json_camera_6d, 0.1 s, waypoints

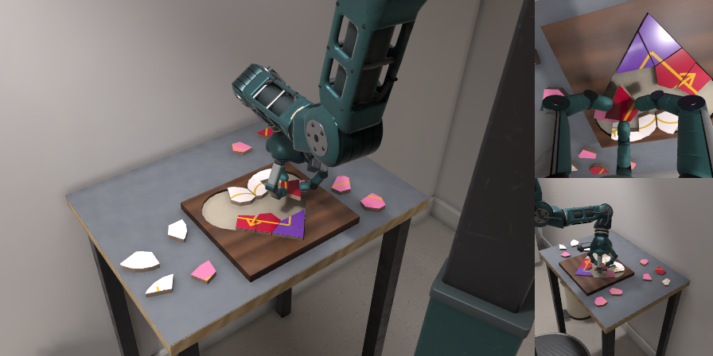R 46 23 1098, 0 79 61, -100 -6 7, 36, tips 0 -26 136, 22 13 136, -23 13 136. Base. Camera 731, 0 -80 -61
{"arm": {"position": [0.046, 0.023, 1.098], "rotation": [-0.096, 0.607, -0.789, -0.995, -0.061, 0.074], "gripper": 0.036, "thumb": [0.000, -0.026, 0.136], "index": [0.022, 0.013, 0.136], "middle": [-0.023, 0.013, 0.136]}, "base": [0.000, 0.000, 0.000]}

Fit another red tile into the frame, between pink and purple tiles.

{"arm": {"position": [0.058, 0.033, 1.103], "rotation": [-0.192, 0.596, -0.780, -0.981, -0.115, 0.154], "gripper": 0.021, "thumb": [0.000, -0.022, 0.134], "index": [0.014, 0.009, 0.132], "middle": [-0.015, 0.009, 0.132]}, "base": [0.000, 0.000, 0.001]}
